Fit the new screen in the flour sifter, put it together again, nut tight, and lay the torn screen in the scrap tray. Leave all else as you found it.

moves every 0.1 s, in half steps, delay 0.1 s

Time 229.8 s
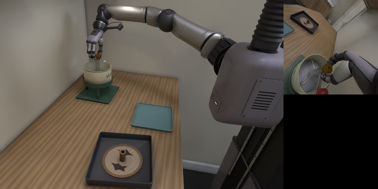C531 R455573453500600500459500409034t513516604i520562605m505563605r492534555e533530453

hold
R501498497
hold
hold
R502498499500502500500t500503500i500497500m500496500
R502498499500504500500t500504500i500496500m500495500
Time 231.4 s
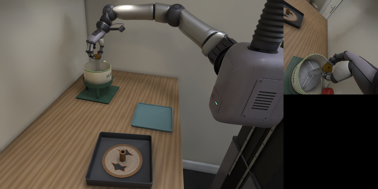C531 R455573453501600501426502433024t513522604i520558605m506557606r492534553e543524460

R503498493499638503500r500500498
R504498495499640503500i499494499m500493498r500500498
R503496498499642503500
R503496501501644504500t504512497r500500498
R504494502502644503500
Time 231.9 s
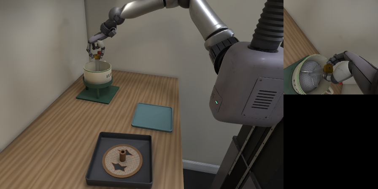C531 R455574452502600500401502516024t510521604i519557605m505557605r492534550e547503448

R504494502504644502500e420480318
R503496501504644502500t504511498m500492497r500501499
R502496499504644502500
R501496497503642501500
R499496496503638501500t499513497m500495499r500501499
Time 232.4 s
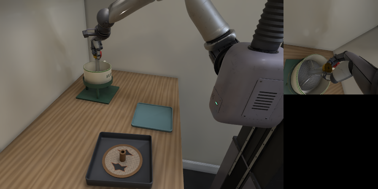C531 R455574453500600499455501590024t515520604i519557605m505555605r492535548e533497416

R501496494503622501500
R501498494502600499500
R501498494502566499500
hold
Rt503514497i500496499m499495498
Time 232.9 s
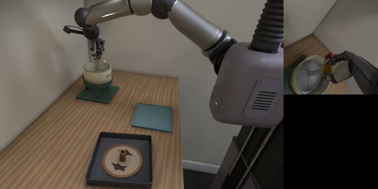C531 R455573453500600500526500596024t511520604i519556605m506556606r492536547e520512409

hold
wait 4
R502496499
hold
hold
R500496500500498500500t502506499i500497500m500497499
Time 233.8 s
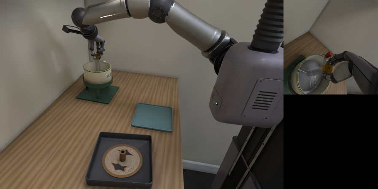C531 R455573453501600500536500593023t512521604i520557605m505556606r492536547e519514410

R502496499500492500500t500501500i500500501m500499500
R502498499500472500500t500499500i500501500m500501500e517470501
R502498499500446500500t500498500i500503500m500503500
R502498499498412501500t500497500i500504500m500504500
R503498498498386501500t500497500i500504500m500504500
